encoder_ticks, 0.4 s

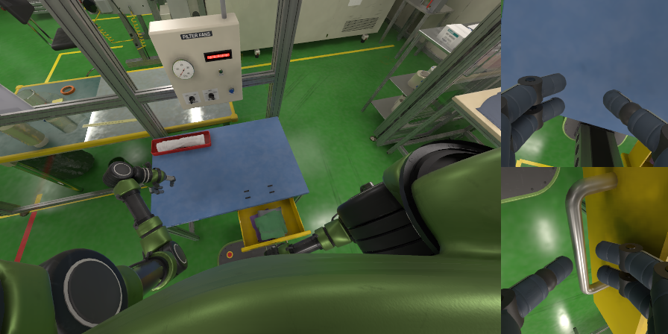R joints -99 -32 94 19 -72 99, 89 -162 731, 40 -24 -88, 91 1 41, 19, tips 0 -19 146, 12 18 147, -12 18 146. L joints 23 4 104 43 -107 95, 477 306 967, 4 0 -100, 26 -97 1, 32, tips 0 25 146, 12 -24 147, -12 -24 146. Torso joints 747. Base. Camera 95 -15 1734, 45 -11 -88, -23 -97 0
925,1680,3120,2260,1234,3170,19,0,-19,146,12,18,147,-12,18,146,2305,2093,3236,2534,829,3131,32,0,25,146,12,-24,147,-12,-24,146,747,0,0,2048

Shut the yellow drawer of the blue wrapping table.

898,1680,3093,2251,1280,3185,20,0,-18,145,12,17,147,-12,18,146,2305,2093,3236,2534,829,3131,32,0,25,146,12,-24,146,-12,-24,147,747,0,0,2048
